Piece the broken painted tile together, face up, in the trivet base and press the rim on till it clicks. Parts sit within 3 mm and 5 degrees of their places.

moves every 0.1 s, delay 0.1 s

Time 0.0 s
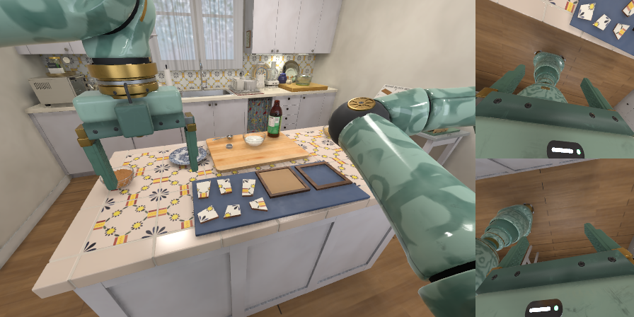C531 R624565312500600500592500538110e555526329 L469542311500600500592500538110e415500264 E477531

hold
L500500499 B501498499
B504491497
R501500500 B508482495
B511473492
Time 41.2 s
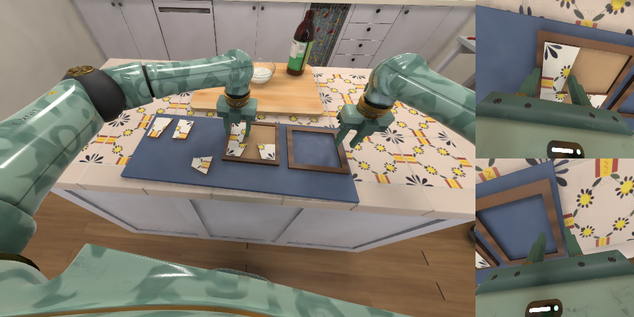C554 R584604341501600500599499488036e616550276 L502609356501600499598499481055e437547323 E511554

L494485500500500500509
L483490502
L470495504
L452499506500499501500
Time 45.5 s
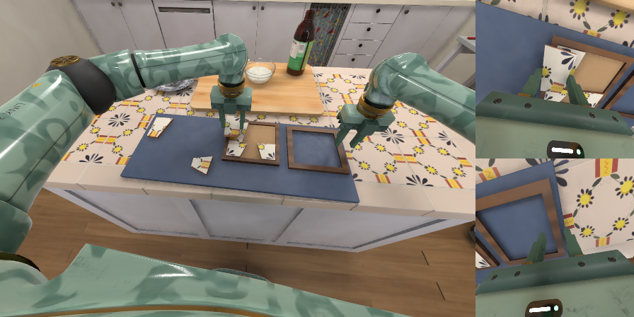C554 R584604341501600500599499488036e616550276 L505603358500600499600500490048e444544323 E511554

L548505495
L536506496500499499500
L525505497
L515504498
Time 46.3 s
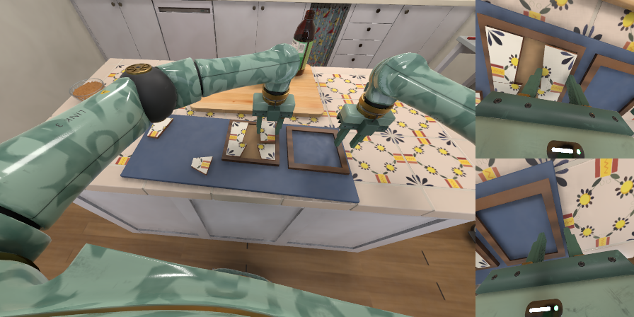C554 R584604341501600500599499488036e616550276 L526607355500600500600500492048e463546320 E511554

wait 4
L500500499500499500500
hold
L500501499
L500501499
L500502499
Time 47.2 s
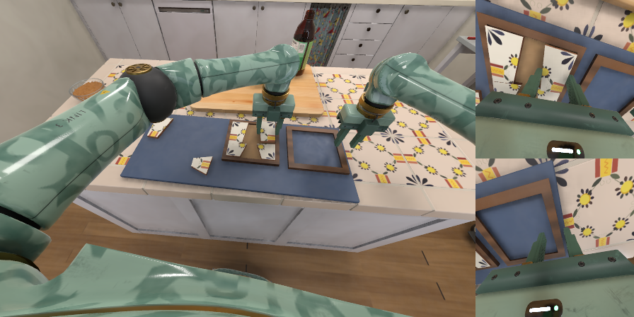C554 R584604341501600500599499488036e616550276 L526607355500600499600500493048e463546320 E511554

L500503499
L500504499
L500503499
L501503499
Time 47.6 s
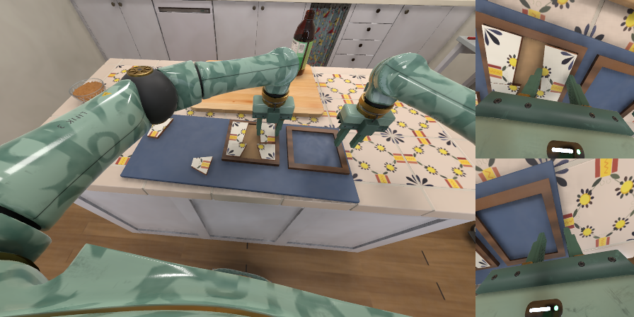C554 R584604341501600500599499488036e616550276 L527609355500600499600500493048e463547320 E511554

L503503500
hold
hold
hold
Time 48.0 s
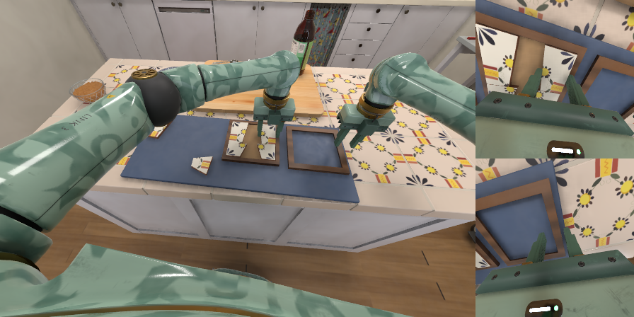C554 R584604341501600500599499488036e616550276 L527610355500600499600500493048e465548320 E511554

L499500499500500500510
L500500499500500500507
hold
L500499500
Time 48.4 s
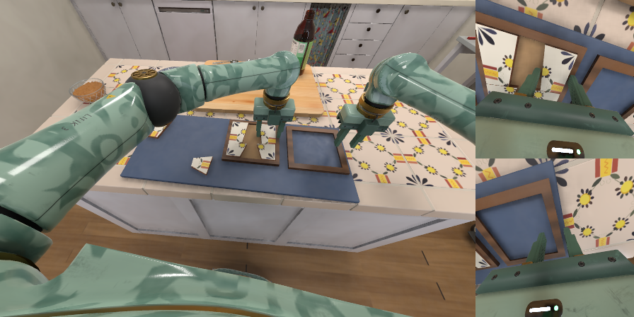C554 R584604341501600500599499488036e616550276 L527610355500600499600500493055e465548320 E511554

hold
L499495500
L499490499
L499486499
L497486498500500500514
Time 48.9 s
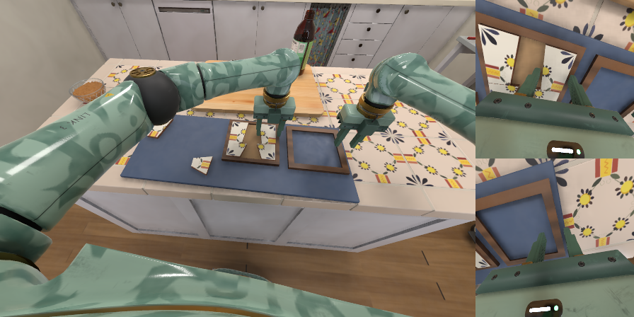C554 R584604341501600500599499488036e616550276 L527607355500600499600500493055e464546320 E511554

L491490494
L482495490500501500500
L470499484
L460500479499502500500
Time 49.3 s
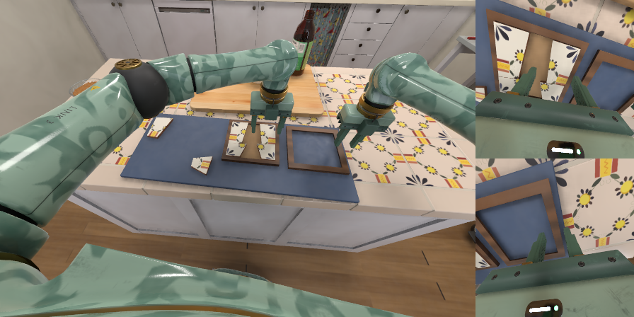C554 R584604341501600500599499488036e616550276 L522604352500600500600500493069e453544323 E511554

L451500475
L444501471499502501500
L442501469499503501500
L442502469499503501500
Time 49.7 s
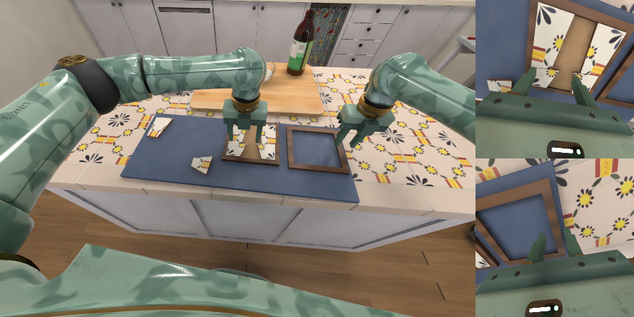C554 R584604341501600500599499488036e616550276 L501604342500600501599500490069e427543322 E511554

L447503472499502501500
L454503475498502501500
L464503480
L474503485499501501500
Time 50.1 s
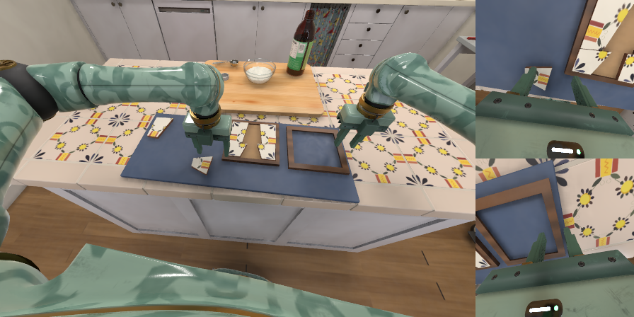C554 R584604341501600500599499488036e616550276 L480605331500600500599500486069e408543315 E511554

L484503491
L492502496
L497500498
hold
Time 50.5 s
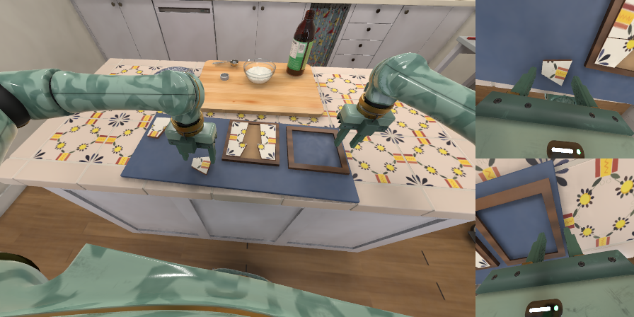C554 R584604341501600500599499488036e616550276 L474606328500600500599500486069e403543313 E511554

hold
L500500500
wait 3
L500503500
L500506500
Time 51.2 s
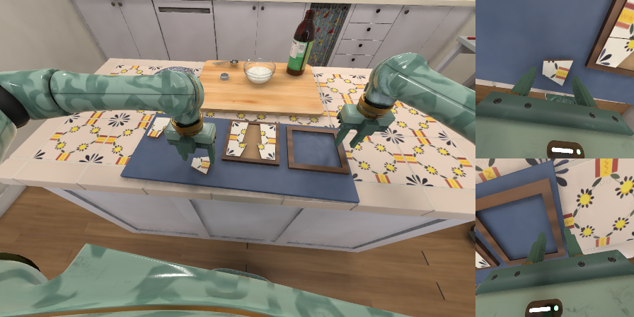C554 R584604341501600500599499488036e616550276 L474606328499600500599501486069e403544313 E511554

L500509500
L500511500
L500510500
L500507500
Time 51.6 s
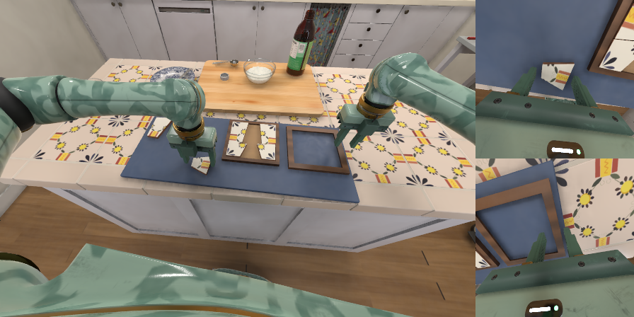C554 R584604341501600500599499488036e616550276 L474611328499600499599501486069e404546313 E511554

hold
L500501499500501500470
hold
hold
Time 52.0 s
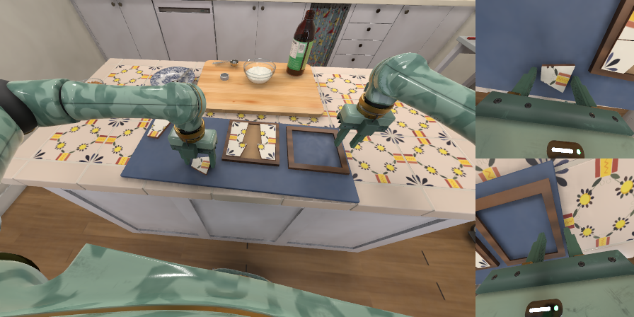C554 R584604341501600500599499488036e616550276 L474612328499600500599501485054e404547313 E511554

hold
L500499499
L500494499
L500487500
L500481500
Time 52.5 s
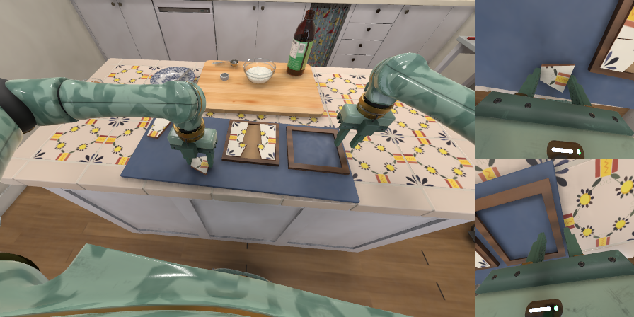C554 R584604341501600500599499488036e616550276 L474609328499600500599500485054e404545313 E511554

L502478500500502500500
L507485501500508500500e505497503
L513493503500514500500
L521499505500522500500
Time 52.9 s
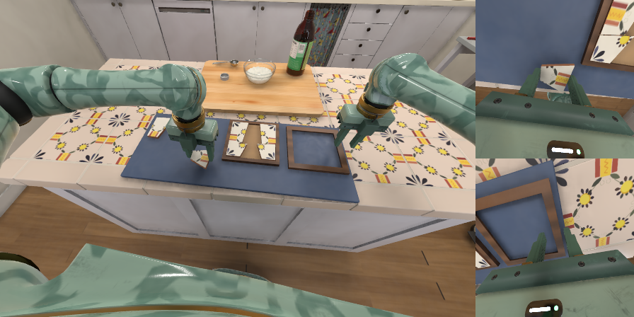C554 R584604341501600500599499488036e616550277 L477603329499600499597500474054e406543315 E511554

L528499508500531500500
L534499509500538500500
L538499509500543499500
L541500510500546499500
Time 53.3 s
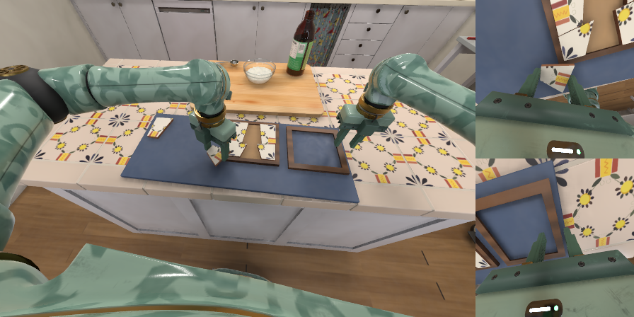C554 R584604341501600500599499488036e616550276 L489603332499600499575500434054e416545319 E511554

L541502510501545499500
L537504509501541499500
L533505508501536499500e533517501
L526505506501529499500
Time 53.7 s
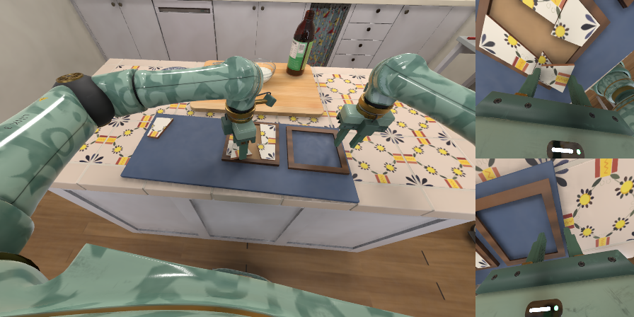C554 R584604341501600500599499488036e616550276 L507605336500600498515498401054e436552322 E511554

L518505505501520499500
L510503503501512500500
L504502501501506500500
L502501500
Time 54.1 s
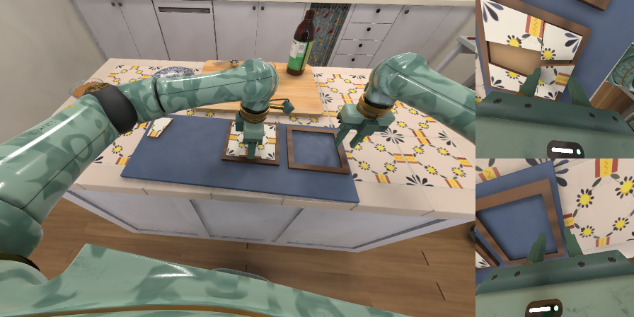C554 R584604341501600500599499488036e616550276 L512606338500600499494499400054e442555321 E511554

hold
hold
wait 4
L500500500
L500500501500501500500
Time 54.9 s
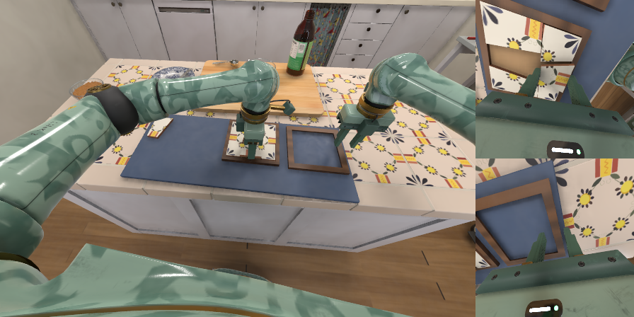C554 R584604341501600500599499488036e616550276 L512607338500600500494500400054e442555321 E511554

L500501501
L500501500
L500502499
L500503499
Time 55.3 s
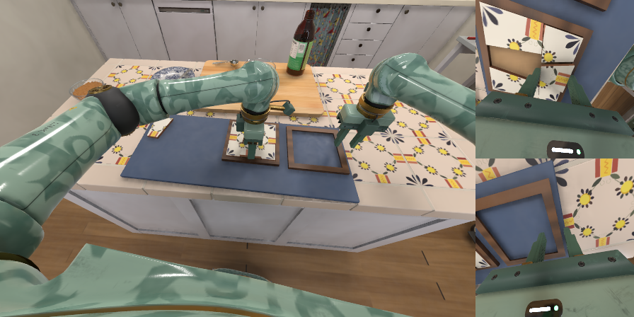C554 R584604341501600500599499488036e616550276 L512608338500600499493499400054e442556321 E511554

L500502501
L500501502
L500501501
L500502500
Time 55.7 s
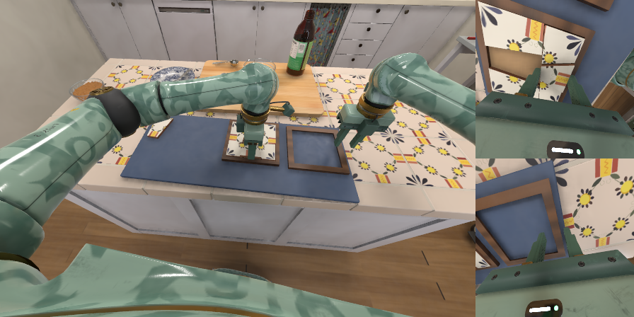C554 R584604341501600500599499488036e616550276 L512609339500600499493499400054e442556321 E511554

L500503500
L500503499
L500502499
hold
